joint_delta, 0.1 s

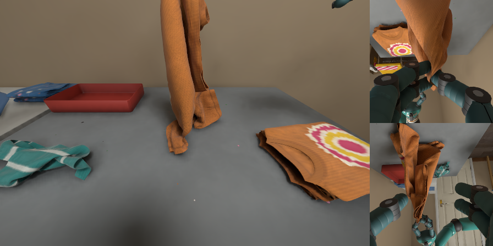R joints 50 68 -14 80 124 -96 -153, 468 -290 1111, 0 81 -58, -100 0 0, 59, tips 0 -39 146, 12 38 147, -12 38 147. L joints 93 53 -57 87 -68 68 55, 523 15 1160, 13 -66 -74, 99 6 13, 0, tips 0 6 146, 12 -6 148, -12 -5 147. Torso joints 487. Base. Head 0 36. Camera 196 0 1060, 81 0 -59, 0 -100 0

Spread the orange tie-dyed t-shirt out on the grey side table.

R500500500500500500500501t500500500i500500500m500500500 L513522533496529509493500t500466476i500528483m500526484 B500500500
